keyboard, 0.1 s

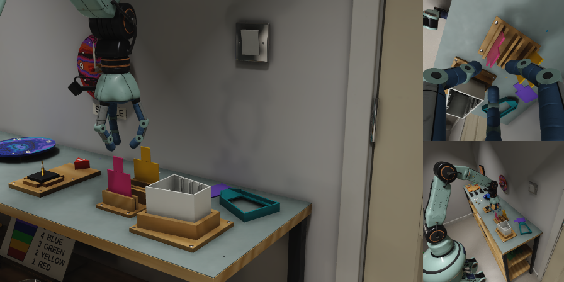R -196 315 1107, 1 100 0, 57 0 82, 38, tips 0 -27 146, 24 13 147, -24 14 147. Base. Camera 472, 0 27 96, 100 1 0

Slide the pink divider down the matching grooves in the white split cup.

> a1 f1 w1 x2
